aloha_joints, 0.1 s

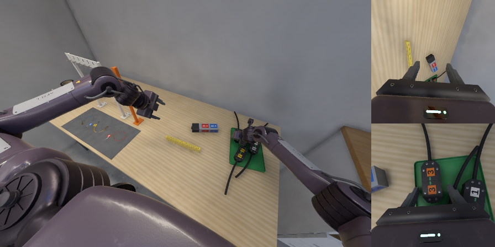R joints 65 10 -83 48 -38 -28 97, 708 -29 846, 54 12 -83, 21 -98 0, 74. L joints 107 99 -99 125 -61 -10 26, 477 386 1080, 60 -8 -79, 80 8 60, 68. Torso joints 782. Base. Head 29 47. Camera 126 42 1493, 60 33 -73, 49 -87 0
[1.863, 1.735, -1.735, 2.184, -1.069, -0.168, 0.457, 0.62, 1.131, 0.171, -1.448, 0.839, -0.665, -0.494, 1.691, 0.67, 0.782, 0.000, 0.000, 0.000, 0.508, 0.816]

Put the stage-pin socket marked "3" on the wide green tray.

[1.864, 1.736, -1.733, 2.184, -1.072, -0.165, 0.456, 0.98, 1.156, 0.215, -1.408, 0.936, -0.740, -0.541, 1.730, 1.00, 0.782, 0.000, 0.000, 0.000, 0.507, 0.816]
